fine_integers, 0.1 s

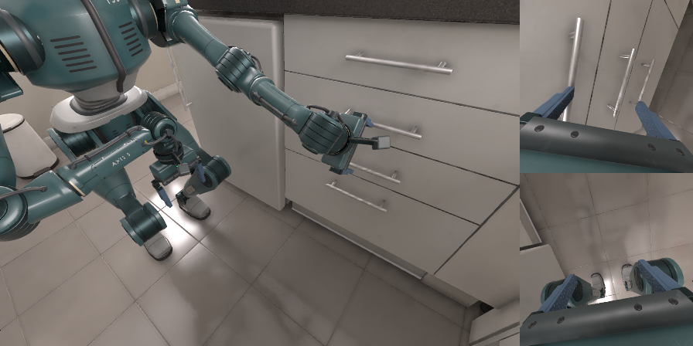R 287 -23 502, 0 0 -100, 0 -100 0, 110. L 647 275 614, 12 79 -60, 0 -60 -80, 110. Camera 776 -222 976, -51 54 -67, 77 63 -8
28710,-2267,50229,31408,14,8,11000,64701,27550,61356,-22135,674,-1395,11000

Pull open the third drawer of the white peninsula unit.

28703,-2266,48743,31411,18,8,11000,64698,27547,59861,-22136,681,-1393,11000
